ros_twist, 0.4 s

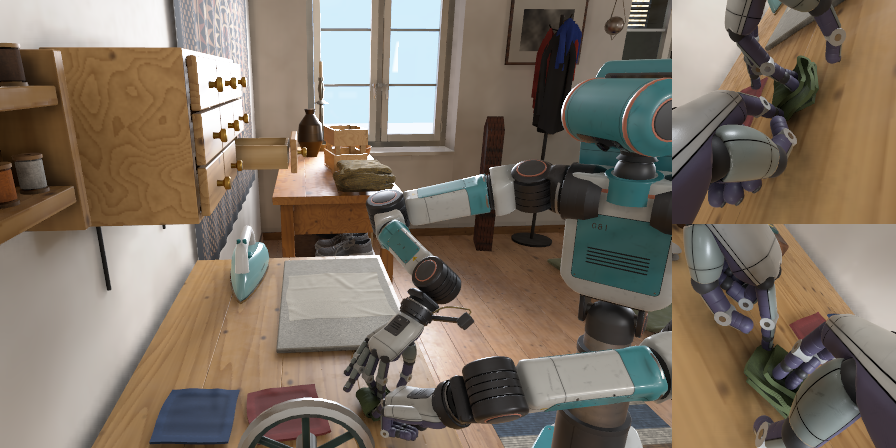R 559 -264 23, 13 -3 -99, 96 -23 13, 37, tips 16 15 122, 21 68 123, 4 68 123, -14 120 112, -32 109 94. L 632 -186 3, 9 -18 -98, 3 98 -18, 0, tips 33 -78 94, 29 -111 116, 5 -29 74, -8 -26 69, -19 -28 64. Camera 1149 123 570, -72 -62 -31, -65 76 0

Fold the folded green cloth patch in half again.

right_twist: {linear: {x: 0.000, y: 0.000, z: 0.000}, angular: {x: 0.00, y: 0.00, z: 0.00}}
right_gripper: {position: 0.037}
right_thumb: {thumb_x: 0.000, thumb_y: 0.000, thumb_z: 0.000}
right_index: {index_x: 0.000, index_y: 0.000, index_z: 0.000}
right_middle: {middle_x: 0.000, middle_y: 0.000, middle_z: 0.000}
right_ring: {ring_x: 0.000, ring_y: 0.000, ring_z: 0.000}
right_little: {little_x: 0.000, little_y: 0.000, little_z: 0.000}
left_twist: {linear: {x: 0.000, y: 0.001, z: -0.014}, angular: {x: 0.00, y: 0.00, z: 0.00}}
left_gripper: {position: 0.000}
left_thumb: {thumb_x: 0.000, thumb_y: 0.000, thumb_z: 0.000}
left_index: {index_x: 0.000, index_y: 0.000, index_z: 0.000}
left_middle: {middle_x: 0.000, middle_y: 0.000, middle_z: 0.000}
left_ring: {ring_x: 0.000, ring_y: 0.000, ring_z: 0.000}
left_little: {little_x: 0.000, little_y: 0.000, little_z: 0.000}
